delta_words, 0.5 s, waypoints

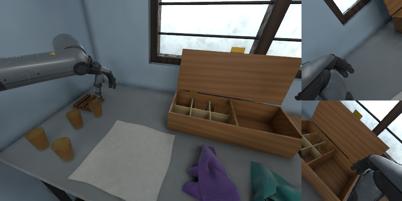R 447 213 274, -1 100 -1, 13 1 99, 96, tips 17 -13 122, 29 106 123, 6 107 125, -18 107 121. L -196 294 510, -1 100 0, -33 0 -94, 78, tips 17 1 124, 28 -93 125, 6 -94 125, -13 -40 67. Base. Head 17 34. Camera 440, 0 56 83, 100 0 0

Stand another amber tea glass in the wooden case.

R right 0 L left 61 down 37 away 3 tipaway 0 open 1t500500500i500500500m500500500r500500500 B500500500
